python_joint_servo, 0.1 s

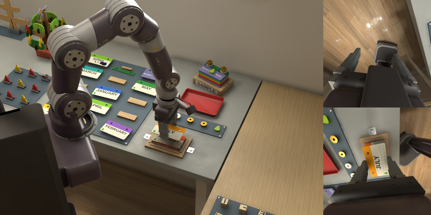R joints 86 9 49 104 1 18 -132, 81 -484 68, 0 0 -100, -71 71 0, 55. L joints 7 34 12 104 0 30 -7, 451 236 100, 0 0 -100, 0 -100 0, 94. Torso joints 729. Base. Camera -987 -96 1235, 69 -24 -69, -35 -94 -3
right.servo_j([1.504, 0.153, 0.861, 1.813, 0.009, 0.310, -2.296])
right.gripper.move(0.055)
left.servo_j([0.121, 0.601, 0.212, 1.810, -0.001, 0.519, -0.120])
left.gripper.move(0.094)
torso.move(0.729)
base.move(0.000, 0.000, 0.000)

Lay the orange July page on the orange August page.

right.servo_j([1.505, 0.185, 0.878, 1.793, 0.011, 0.280, -2.294])
right.gripper.move(0.050)
